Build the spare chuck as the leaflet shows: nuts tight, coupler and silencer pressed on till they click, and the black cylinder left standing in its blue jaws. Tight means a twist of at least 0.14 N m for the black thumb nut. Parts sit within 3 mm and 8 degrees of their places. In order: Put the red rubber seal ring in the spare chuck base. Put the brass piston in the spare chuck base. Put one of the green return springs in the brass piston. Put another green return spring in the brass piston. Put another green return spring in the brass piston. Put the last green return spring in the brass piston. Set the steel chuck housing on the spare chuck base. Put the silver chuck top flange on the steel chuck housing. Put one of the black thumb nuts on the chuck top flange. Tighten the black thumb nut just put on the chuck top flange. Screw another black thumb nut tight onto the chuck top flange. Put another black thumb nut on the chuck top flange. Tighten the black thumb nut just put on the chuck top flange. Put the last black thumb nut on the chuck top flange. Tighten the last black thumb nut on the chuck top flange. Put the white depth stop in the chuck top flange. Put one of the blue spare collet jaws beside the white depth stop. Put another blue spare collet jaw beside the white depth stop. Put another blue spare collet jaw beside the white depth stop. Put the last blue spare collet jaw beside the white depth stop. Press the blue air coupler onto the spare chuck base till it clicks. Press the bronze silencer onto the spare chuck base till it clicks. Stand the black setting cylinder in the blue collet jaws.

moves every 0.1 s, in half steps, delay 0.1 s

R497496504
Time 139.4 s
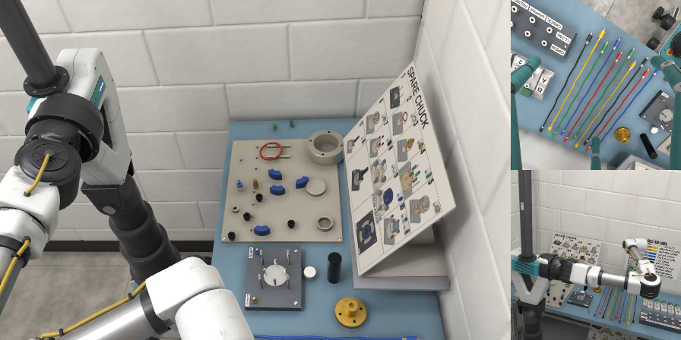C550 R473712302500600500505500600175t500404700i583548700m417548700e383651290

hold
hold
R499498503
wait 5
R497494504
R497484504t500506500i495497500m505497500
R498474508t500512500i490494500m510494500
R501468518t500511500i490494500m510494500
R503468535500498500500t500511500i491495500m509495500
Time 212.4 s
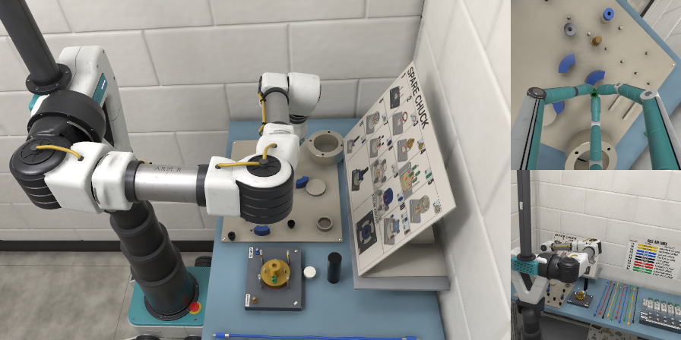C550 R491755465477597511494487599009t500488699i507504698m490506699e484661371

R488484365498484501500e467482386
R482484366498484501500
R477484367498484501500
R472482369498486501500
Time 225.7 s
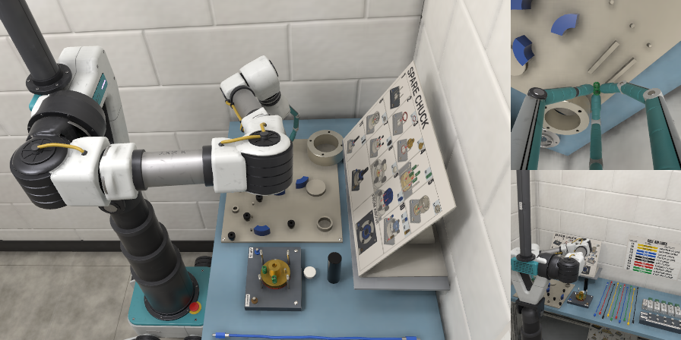C550 R497757487520597515483488598008t500489699i511507699m494504699e486664387

R482484366498468501500
R483484368498466501500
R483486368498466501500
R484484370499466503500
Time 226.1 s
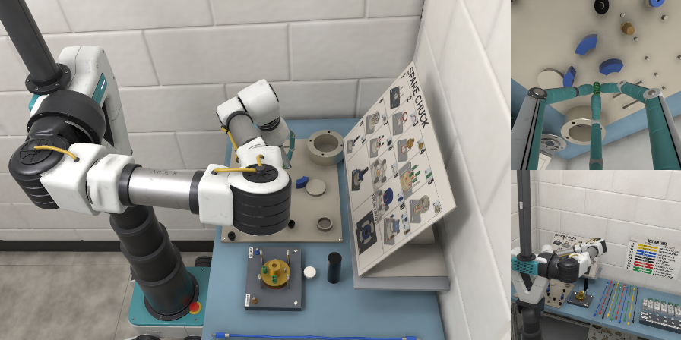C550 R494755464516597518465488593008t500489699i512507699m494504699e483658363

R483486368498466501500
R483484368498466501500e434468365
R481484369500466500500e422466369
R481484369500468500500
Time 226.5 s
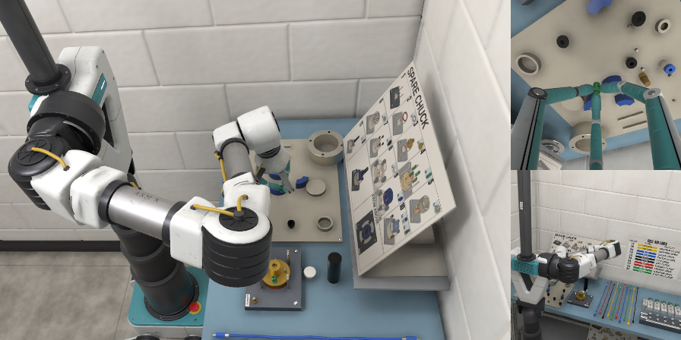C550 R491752442512597521447488584008t500489699i512507699m494504699e474654339

R482484371500470500500
R482486371500472500500
R482486371500474500500
R482486375500478500500e385490401
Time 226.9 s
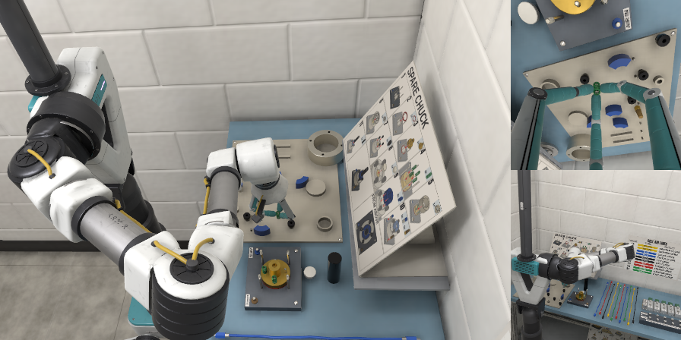C550 R488750419508597524433488573008t500489699i512507699m494504699e458650319

R483494389500482500500e394496419
R486504407500486500500e413502440
R491516437
R494522464
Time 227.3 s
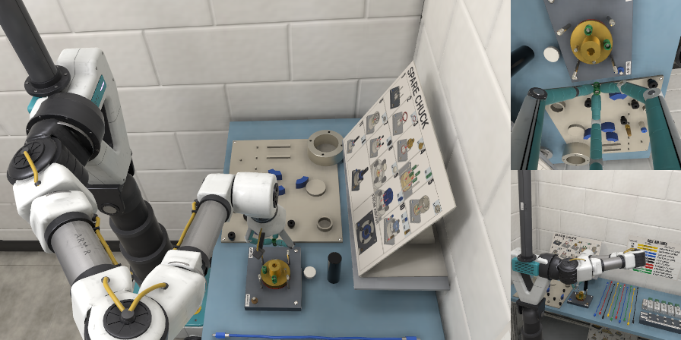C550 R486749399506596526425487565008t500489699i512507699m494504699e441649304

R497520486498498501500
hold
hold
hold
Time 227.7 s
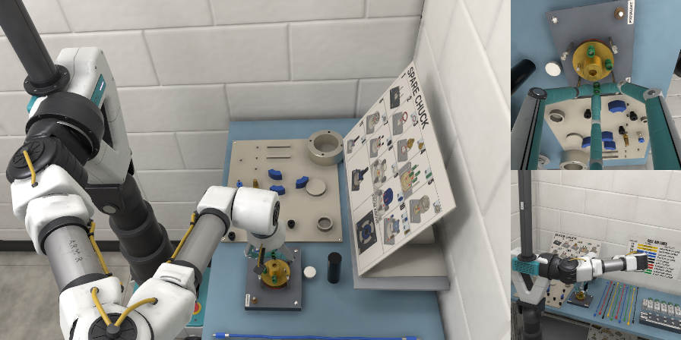C550 R485752394505597526424487563008t500489699i512507699m494504699e437651302

hold
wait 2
R498496505m502498498
hold
hold
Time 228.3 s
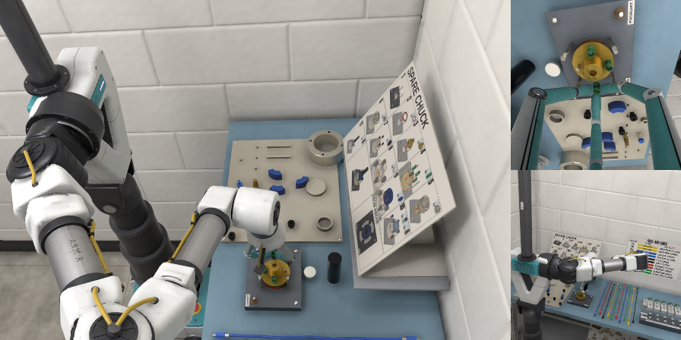C550 R485752394505597526424487563008t500489699i512507699m494504698e437651302

hold
R499498503
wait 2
R497498504496500500500
R500498504485500501500
